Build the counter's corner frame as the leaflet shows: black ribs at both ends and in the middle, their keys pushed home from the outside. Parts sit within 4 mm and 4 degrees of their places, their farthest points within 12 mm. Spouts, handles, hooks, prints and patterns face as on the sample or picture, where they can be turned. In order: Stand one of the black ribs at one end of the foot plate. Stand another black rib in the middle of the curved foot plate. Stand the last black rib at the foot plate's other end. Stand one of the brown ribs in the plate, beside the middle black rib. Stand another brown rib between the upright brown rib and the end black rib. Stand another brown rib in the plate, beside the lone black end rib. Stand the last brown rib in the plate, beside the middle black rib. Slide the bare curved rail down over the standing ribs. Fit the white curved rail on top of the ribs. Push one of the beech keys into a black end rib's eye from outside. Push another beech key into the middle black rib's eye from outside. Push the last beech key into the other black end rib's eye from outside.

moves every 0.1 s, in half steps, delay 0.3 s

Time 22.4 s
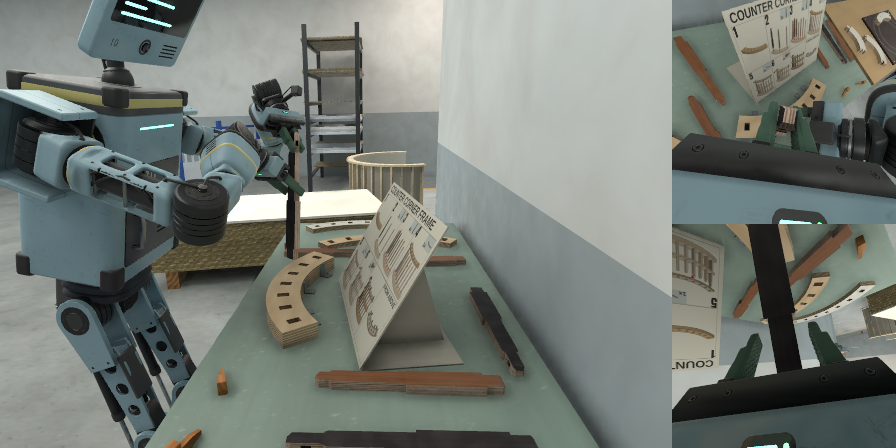C516 R466560540556569546431508572062e434547442 L471531541543568440428486432018e433545630

R471474478512504504500 L498486529514484498500
R481490486522508504500 L503486540517480498500
R498518496534512505500 L516494535517482498500
R511536506544514508538 L532498521514484498500
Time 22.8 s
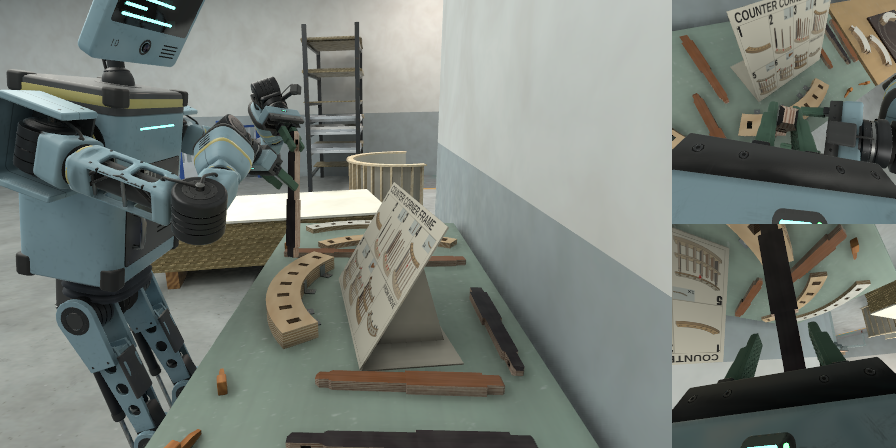C516 R460553536556568547432506573062e433547438 L470529544546570446431489428018e434541631

R516548509550512513500 L545504496507490498500
R517552510552512514500 L551508476502496497500
R518554513552510514500 L542510471
R518552513554508515500 L528510479
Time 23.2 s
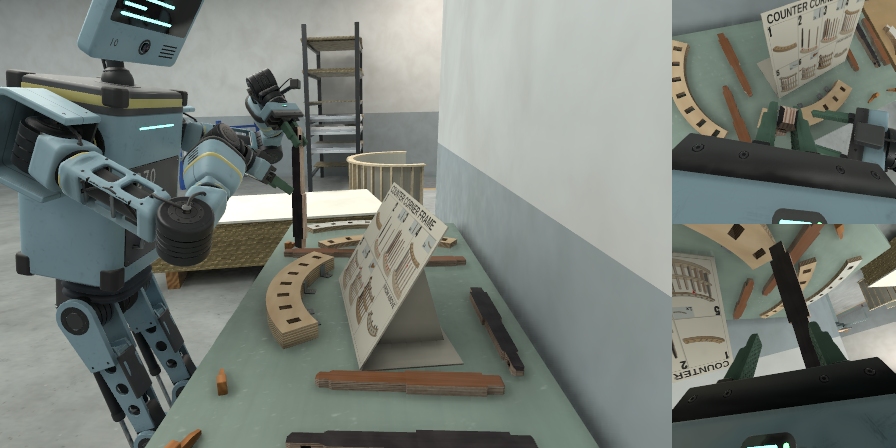C516 R460558535557556559439480577078e424561432 L475528550553575460441499419018e437537629

R516552512552506517500e422570497 L516510489
R514552511551502518500e430560503 L506508495
R514548511548500519500e441548508 L501504498
R513540510541500518500e452538514
